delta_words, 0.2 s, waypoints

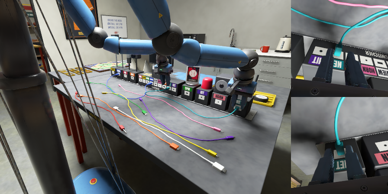R 423 304 623, 23 94 24, -71 -1 71, 25. L 124 284 896, 20 95 24, -75 -1 66, 25. Base. Camera 377, 0 39 92, 100 1 0

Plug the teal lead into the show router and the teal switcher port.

R left 15 up 21 near 17 tipaway 1 cw 3 tipright 1 L left 24 up 9 near 12 tipaway 1 ccw 8 tipright 1 B500500500
